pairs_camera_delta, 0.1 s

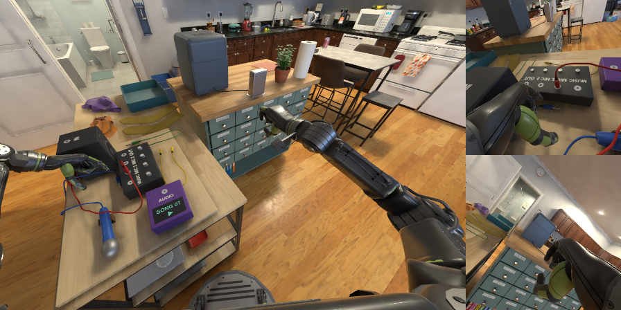R 112 -112 582, -29 13 95, -35 -94 2, 16, tips 17 25 106, 17 69 108, 6 43 74, -10 40 66, -21 39 60. L -521 85 586, 35 75 56, -39 66 -65, 51, tips 15 -2 124, 15 -92 126, 6 -43 74, -10 -40 66, -22 -39 59. Base. Camera 578, 0 -70 -72

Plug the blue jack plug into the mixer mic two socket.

R: position x=+0 y=+0 z=+0 thumb thumb_x=+0 thumb_y=+0 thumb_z=+0 index index_x=+0 index_y=+1 index_z=+0 middle middle_x=+0 middle_y=+0 middle_z=+0 ring ring_x=+0 ring_y=+0 ring_z=+0 little little_x=+0 little_y=+0 little_z=+0 | L: position x=-1 y=+13 z=+28 rotation rx=+0.5 ry=-0.7 rz=+0.2 thumb thumb_x=+0 thumb_y=+0 thumb_z=+0 index index_x=+0 index_y=+0 index_z=+0 middle middle_x=+0 middle_y=+0 middle_z=+0 ring ring_x=+0 ring_y=+0 ring_z=+0 little little_x=+0 little_y=+0 little_z=+0
